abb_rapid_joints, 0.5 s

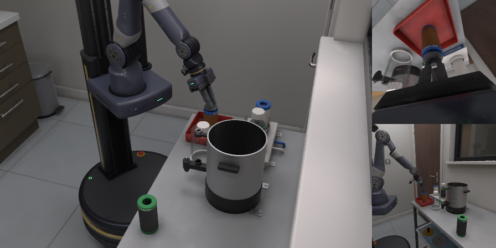R joints -19 21 115 -2 17 2, 458 133 146, 44 14 -89, -32 95 -1, 16. Torso joints 497. Base. Camera 1400 -700 957, -65 49 -59, 61 79 -1
MoveAbsJ [-18.7,20.6,114.5,-1.9,17.2,1.7], vmax, fine, tool0;
g_MoveTo 16.5;
Set_torso [497.1];
Set_base [0.0,0.0,0.0];

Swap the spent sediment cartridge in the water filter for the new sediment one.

MoveAbsJ [-18.8,19.5,114.2,-1.8,18.7,1.8], vmax, fine, tool0;
g_MoveTo 8.7;
Set_base [0.0,0.1,0.0];
